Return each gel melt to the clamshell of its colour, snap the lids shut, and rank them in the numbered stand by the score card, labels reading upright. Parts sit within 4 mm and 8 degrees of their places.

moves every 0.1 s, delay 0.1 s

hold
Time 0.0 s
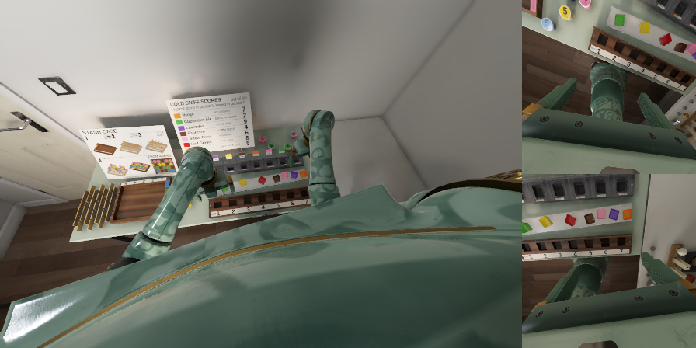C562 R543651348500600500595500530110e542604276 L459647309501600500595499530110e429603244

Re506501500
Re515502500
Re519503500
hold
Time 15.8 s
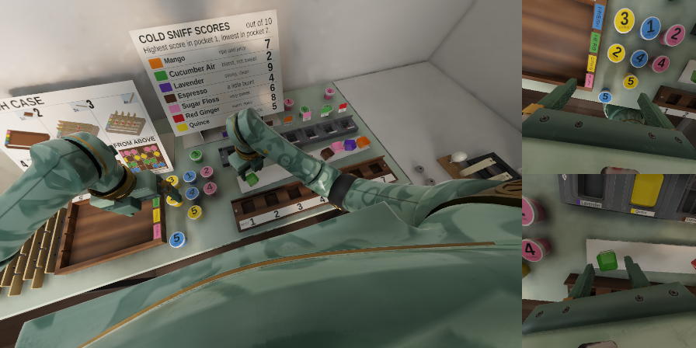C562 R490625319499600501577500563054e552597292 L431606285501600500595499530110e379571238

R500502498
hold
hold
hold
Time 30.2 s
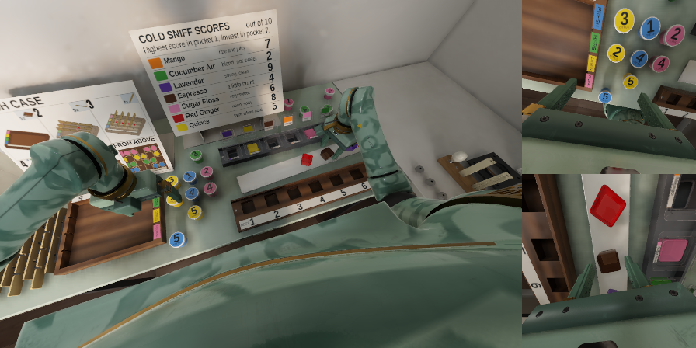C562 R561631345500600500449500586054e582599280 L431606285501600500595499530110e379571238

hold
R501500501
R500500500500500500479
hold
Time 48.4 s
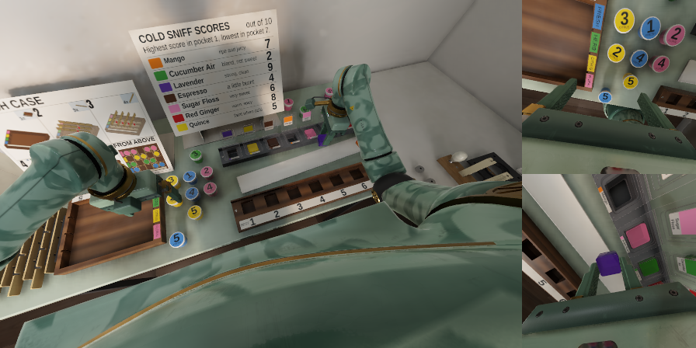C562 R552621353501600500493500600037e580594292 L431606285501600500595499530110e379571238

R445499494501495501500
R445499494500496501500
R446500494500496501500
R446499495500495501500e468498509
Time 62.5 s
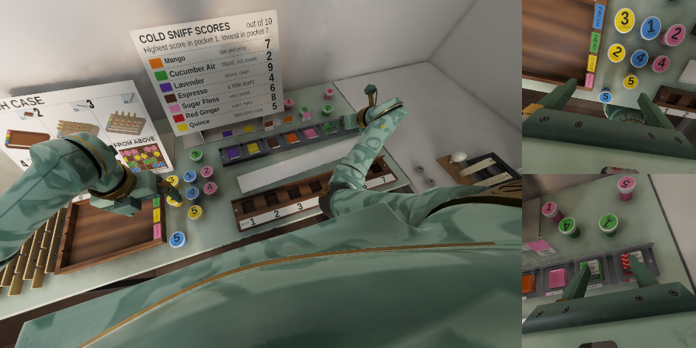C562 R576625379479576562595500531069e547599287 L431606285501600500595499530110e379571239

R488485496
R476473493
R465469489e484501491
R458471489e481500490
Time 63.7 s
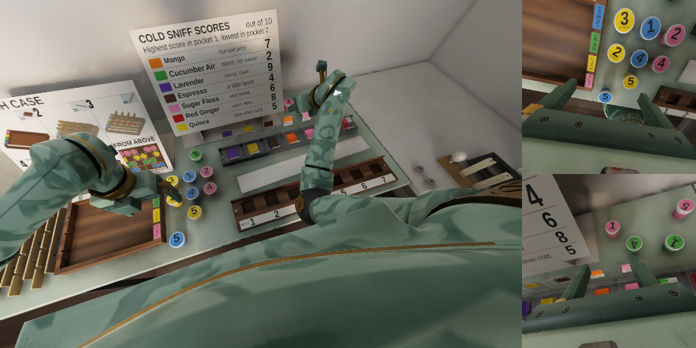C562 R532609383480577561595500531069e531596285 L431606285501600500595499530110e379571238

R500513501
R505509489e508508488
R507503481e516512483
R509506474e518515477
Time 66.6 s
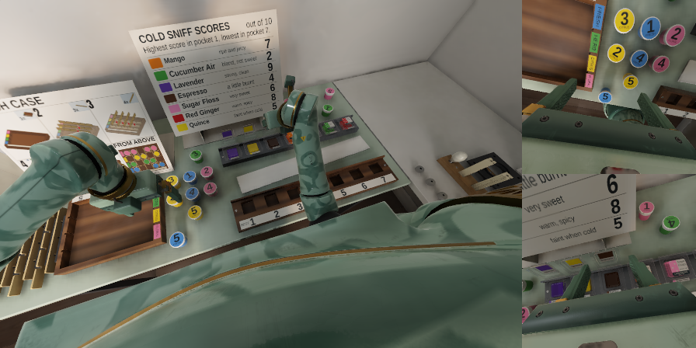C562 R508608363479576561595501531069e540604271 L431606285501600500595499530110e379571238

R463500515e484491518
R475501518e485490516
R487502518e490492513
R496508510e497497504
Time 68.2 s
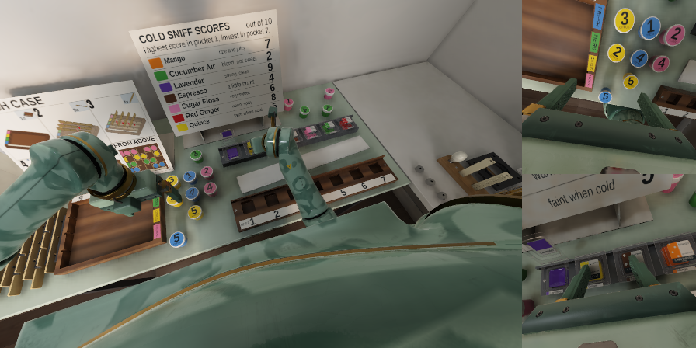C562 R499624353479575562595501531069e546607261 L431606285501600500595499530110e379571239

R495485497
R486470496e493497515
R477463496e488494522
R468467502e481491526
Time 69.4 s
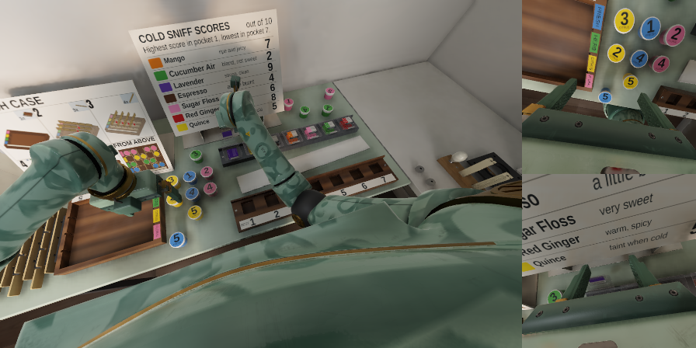C562 R475611364480577561595500531069e529597281 L431606285501600500595499530110e379571238

R507504482497500499500e511506496
R509506474492500498500e509505494
R510513470489500496500e507505493
R509521471487499495500e506504494
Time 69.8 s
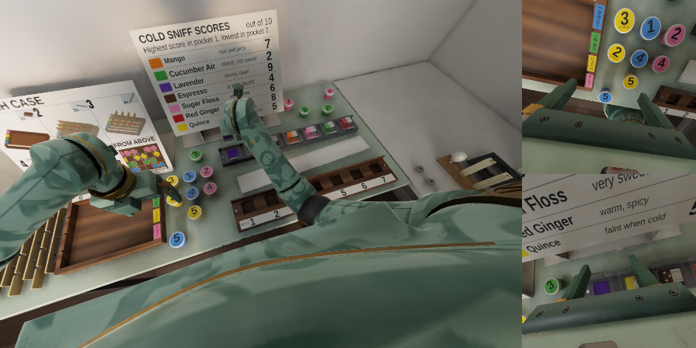C562 R478614356481581555595501531069e533599279 L431606285501600500595499530110e379571238

R508526475486499495500e504503496
R506527483487500496500e501501500
R504524491489501496500e499499504
R502514497493500498500
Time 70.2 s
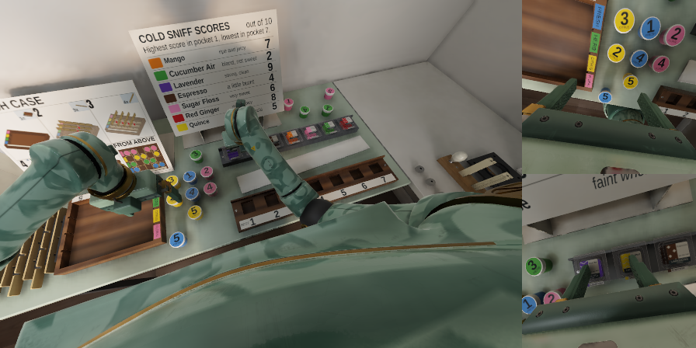C562 R480625347487592538595500531069e534600278 L431606285501600500595499530110e379571238

R501505499497499499500
R501504499498495498500
R501502498498490497500
R501500498498485496500e503498506
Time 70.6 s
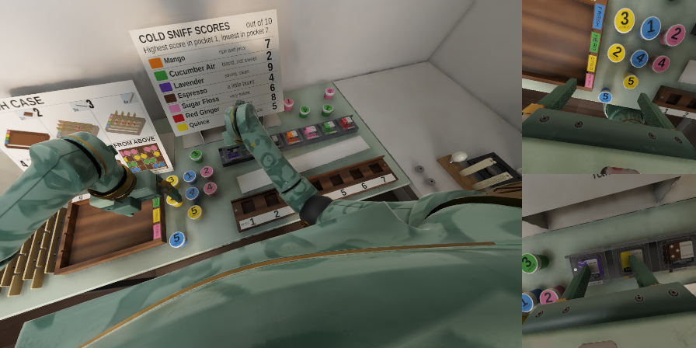C562 R480625347486593535593500536069e534600279 L431606285501600500595499530110e379571238

R501498498498482495500e500497506
R501497498498481494500
R501494499498481495500
R502494499498482495500
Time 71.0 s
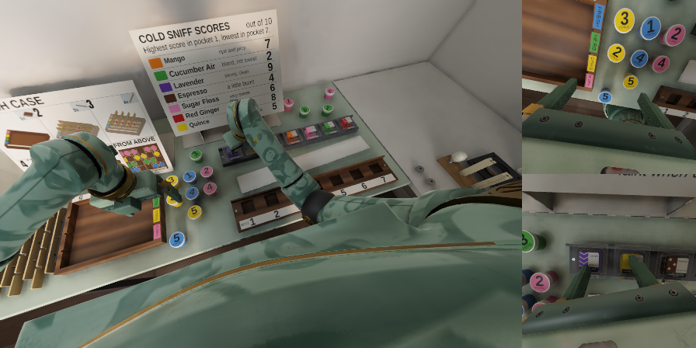C562 R480624346485595528581495558069e535599282 L431606285501600500595499530110e379571238

R503495499497482495500
R504496500497482495500
R505497500497482496491
R506498500498483496500
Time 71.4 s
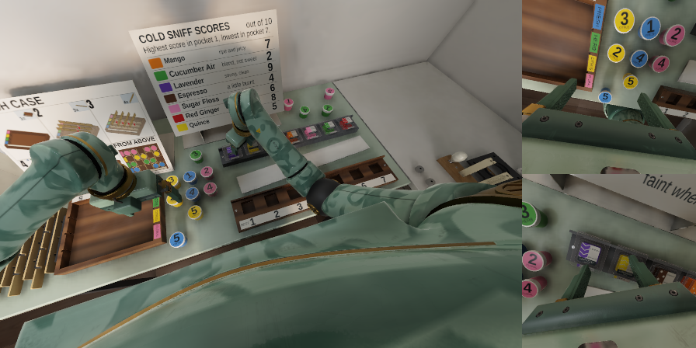C562 R482622346485597521562493578065e539597289 L431606285501600500595499530110e379571238

R506498500498482496500
R506499501497482496500e505495511
R506499502497482496500e501495509
R505500502498482495500e500495508
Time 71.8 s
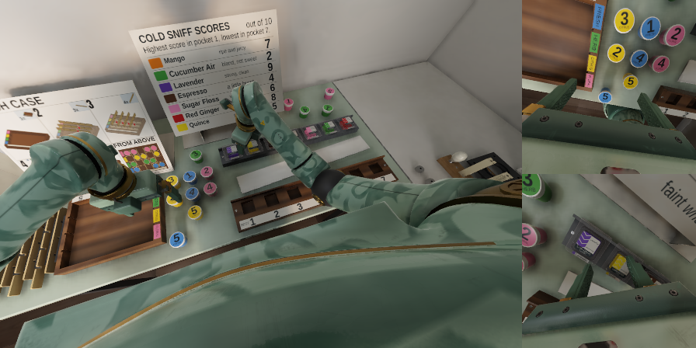C562 R484622347486598514538492592060e542595294 L431606285501600500595499530110e379571238

R505500502498482495500e502494510
R505499503498483496500e502493510
R506499503498483496500e501493509
R506499502497482496500e502493510
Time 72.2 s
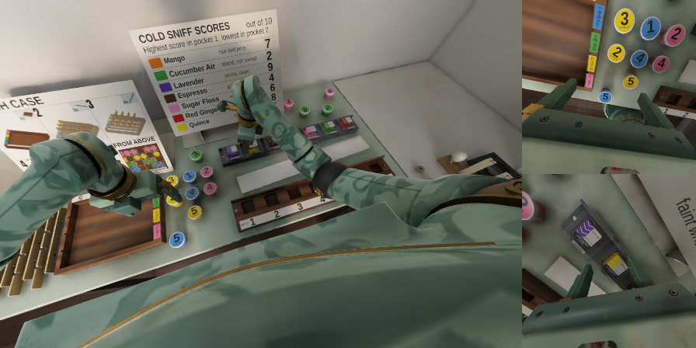C562 R486622348490599508512493599060e543592298 L431606285501600500595499530110e379571238

R506500502497482495500
R506499503498483495500
R506499503498483496500e501493508
R505499502498485497500
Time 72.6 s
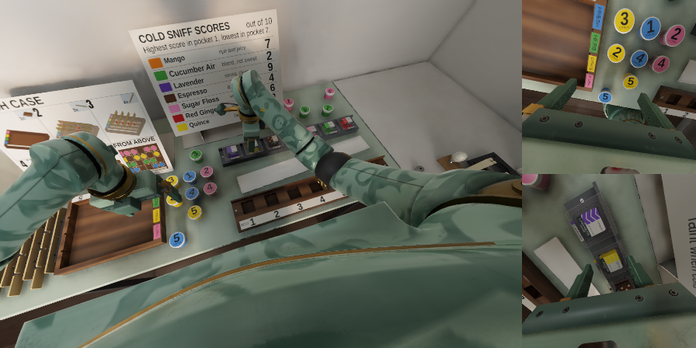C562 R489622349497600502482497598060e544588304 L431606285501600500595499530110e379571238

R503500501499488497500
R502500501499493498500
R501500500499497499500
R501499500500498500500
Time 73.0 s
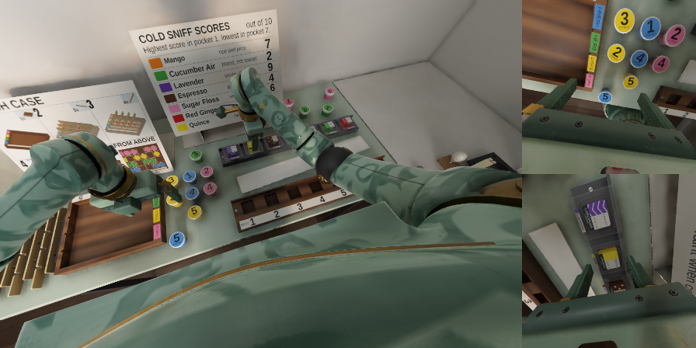C562 R490622350499600500470500596060e544587305 L431606285501600500595499530110e379571238

hold
hold
R500500500500500500500
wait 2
R500504500
R501510499
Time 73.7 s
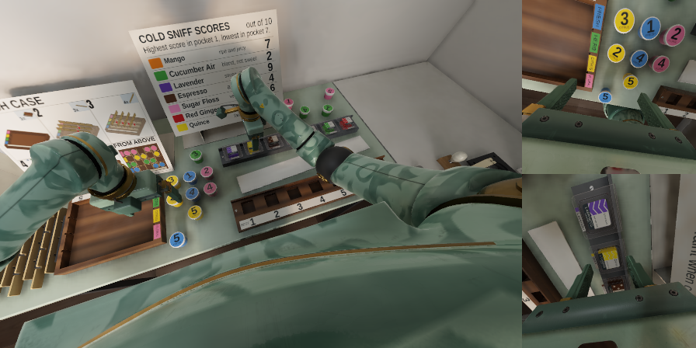C562 R490622350499600500469500595060e544586306 L431606285501600500595499530110e379571238

R501513499e493508490
R500511499e492507490
R500507500e495504494
hold
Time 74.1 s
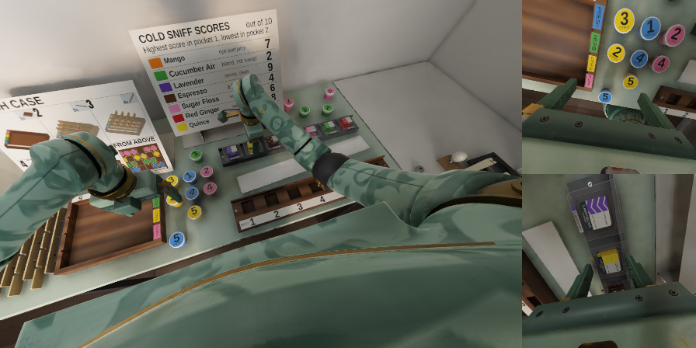C562 R490627350499600500469500595060e542589302 L431606285501600500595499530110e379571238

hold
R500500500500500500482
hold
hold
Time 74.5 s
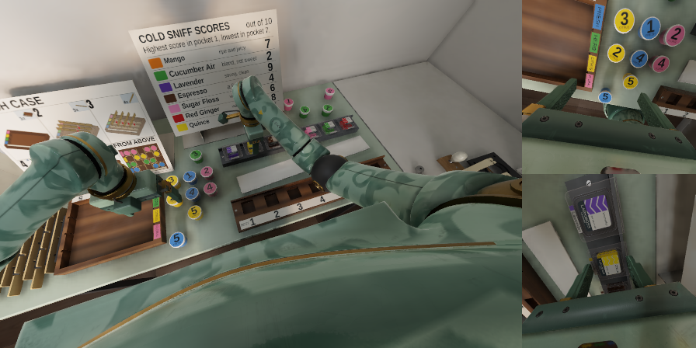C562 R490627350499600500469500595052e542589301 L431606285501600500595499530110e379571238

hold
R500498499
R500492499
R502483499
R508472497
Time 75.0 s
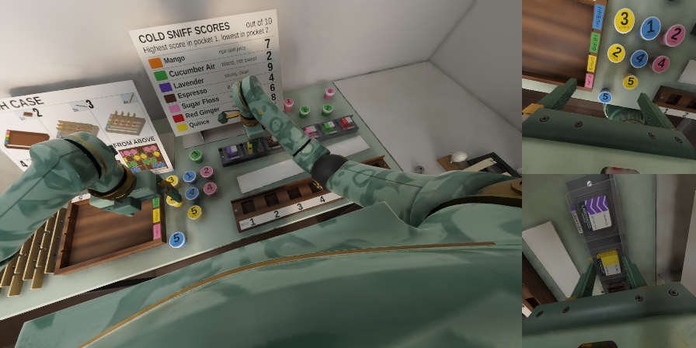C562 R490626350499600500469500595048e542589302 L431606285501600500595499530110e379571238

R516468493
R532478486
R546491479
R552499475
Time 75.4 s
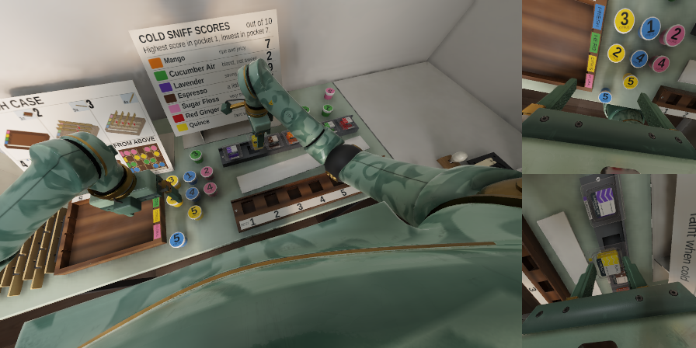C562 R498615347499600501469499595048e553586307 L431606285501600500595499530110e379571238

R553500475
R553501476
R553500476
R553500476e550497475
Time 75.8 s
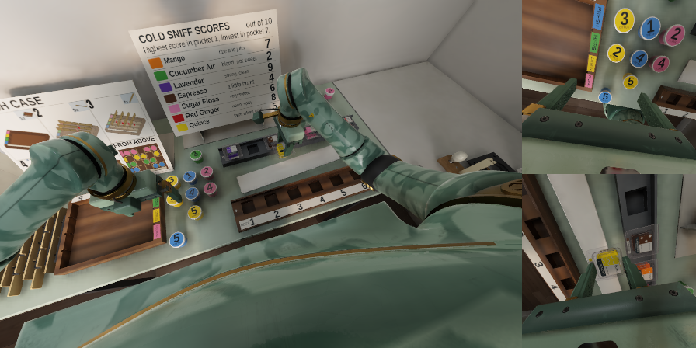C562 R522615336499600501469499595048e581590298 L431606285501600500595499530110e379571238

R553500475
R553500475
R553501476
R551501477
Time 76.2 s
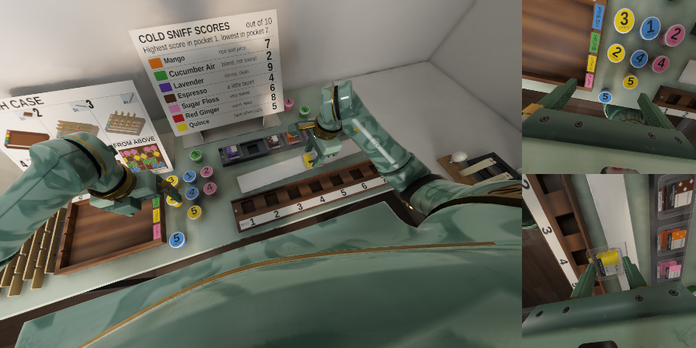C562 R542615327499600501469499595048e596589287 L431606285501600500595499530110e379571238

R547501478
R537503483
R524506489
R512506495
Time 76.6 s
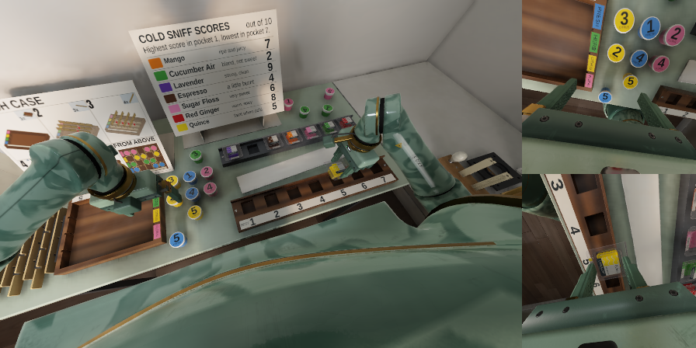C562 R562616318499600500469499595048e607588267 L431606285501600500595499530110e379571238

R504505499
hold
R501501499
hold
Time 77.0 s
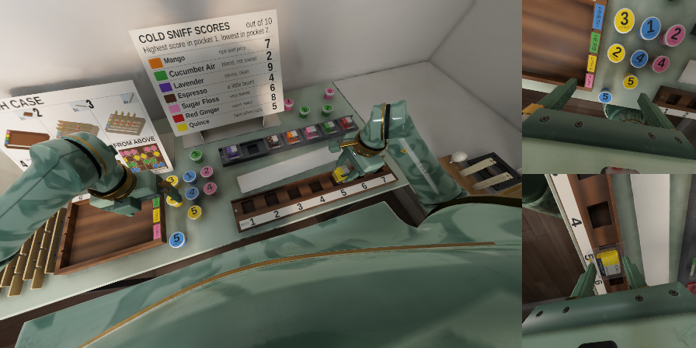C562 R564618317500600500469500595048e607589265 L431606285501600500595499530110e379571238

hold
hold
R500505501
R501511501
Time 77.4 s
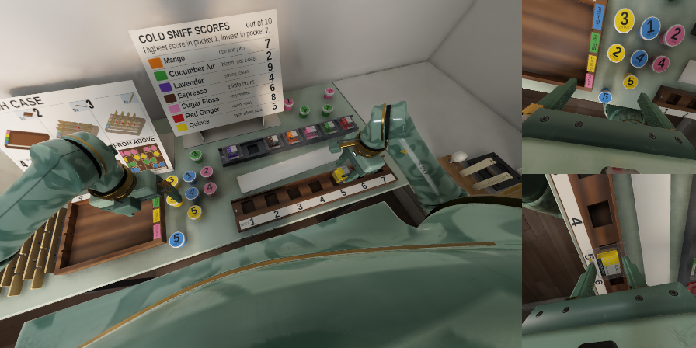C562 R564618317500600500469500595048e607589265 L431606285501600500595499530110e379571238

R500516500
R500517499
R500515499
R500512499
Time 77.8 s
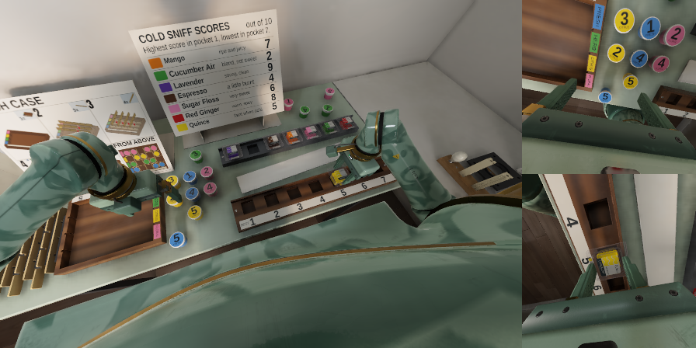C562 R564624317499600500469500595048e603592261 L431606285501600500595499530110e379571238

R500507500
R500503500500499500512
hold
hold
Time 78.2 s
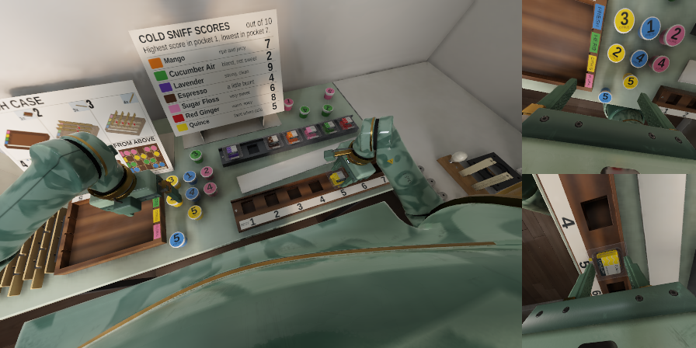C562 R564628318500600500468500595060e601594259 L431606285501600500595499530110e379571238

hold
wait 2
R500493500
R499487503
R495486516
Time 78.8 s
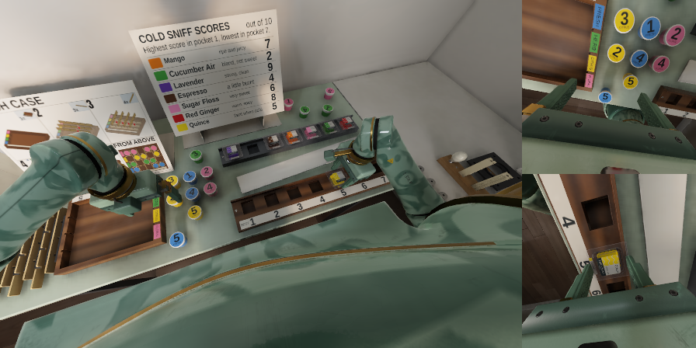C562 R564627317500600500468500595060e602593260 L431606285501600500595499530110e379571238

R490489531
R486494543
R484497548
R484498550
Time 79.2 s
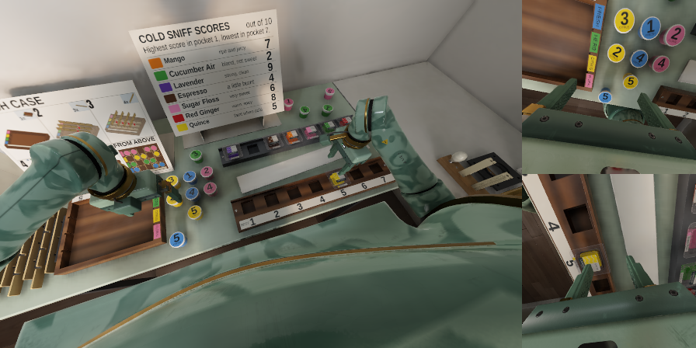C562 R560623329500600500468500595060e600592274 L431606285501600500595499530110e379571238

R484499551
R483499550
R483499549
R485499545
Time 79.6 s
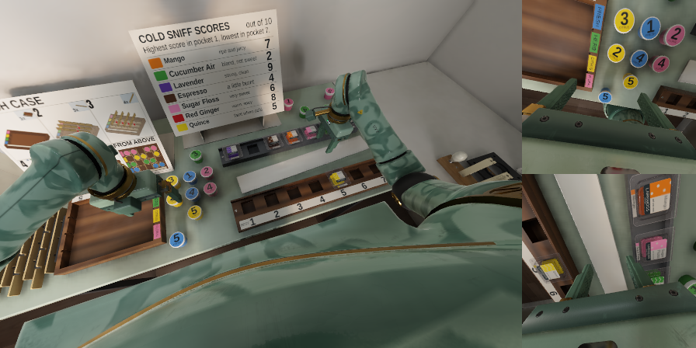C562 R553622351500600499468501595060e588590292 L431606285501600500595499530110e379571238

R487500537
R491500525e474498514
R495500514e481501507
R497500507e488502502
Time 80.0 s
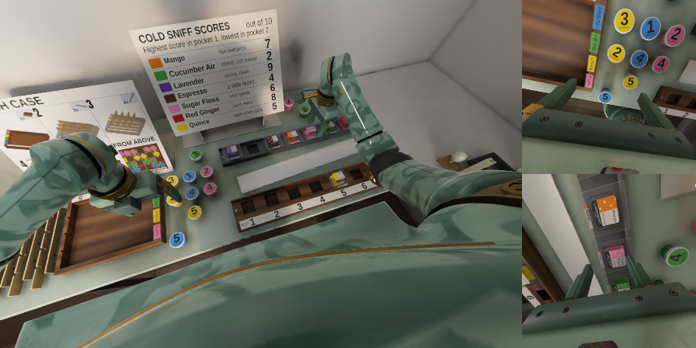C562 R548622366500600499468501595060e576587303 L431606285501600500595499530110e379571238

R499500503501501500500e493502500
R500500501
hold
hold
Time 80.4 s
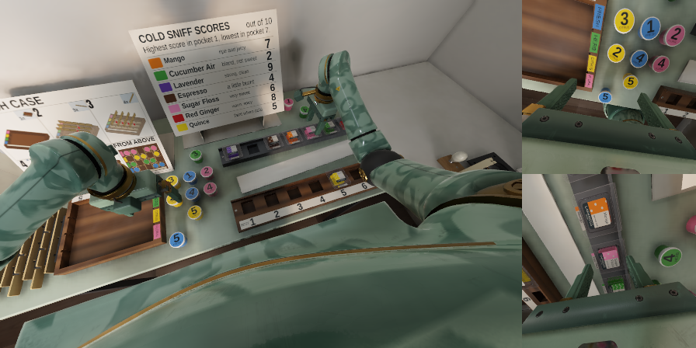C562 R547622369500600500469500595060e572587304 L431606285501600500595499530110e379571238

R499505500
R500510500
R500513499
R500511499
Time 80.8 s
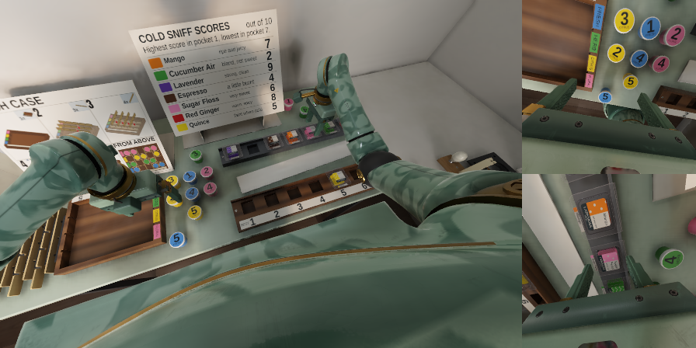C562 R547624369500600500469500595060e571588303 L431606285501600500595499530110e379571238

R500507500
hold
hold
R500500500500500500482
